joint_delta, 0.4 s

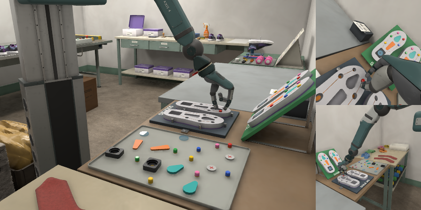R joints -36 93 56 -5 0, 592 403 54, 0 0 -100, 81 59 0, 6, tips 15 31 125, 15 63 126, 6 42 71. Torso joints 937. Camera 1171 -352 388, -74 58 -34, 62 79 0

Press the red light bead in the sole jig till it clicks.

R500500500500500494t500512500i501490500m500502503
